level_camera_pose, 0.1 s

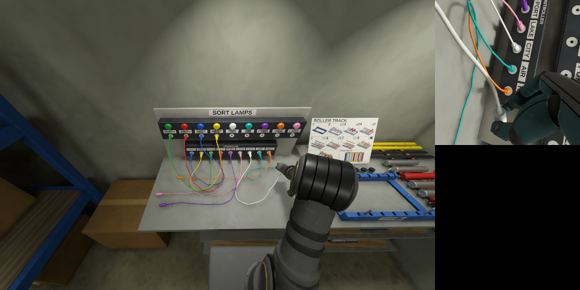R 353 603 481, 56 70 44, -62 0 78, 3, tips 13 29 103, 14 51 105, 5 38 53. Base. Head 0 42. Camera 741, 0 66 75, 100 0 0
R588651370556570544438500578003t500500500i500500500m500500500 B500500500 E500500

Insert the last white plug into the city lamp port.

R580641380548570552426500567000t501510497i501490497
